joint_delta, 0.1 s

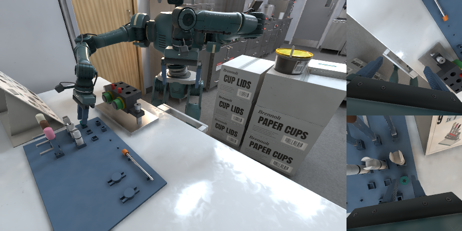R joints 80 43 -88 79 -114 79 73, 591 -300 50, 25 -17 -95, -56 -83 1, 36. L joints 107 25 -95 80 -75 95 -125, 515 110 234, 0 0 -100, 0 -100 0, 110. Torso joints 410. Base. Camera 1113 209 498, -81 -17 -56, -21 98 2

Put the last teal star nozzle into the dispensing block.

R496498499495497494499500 B500500500
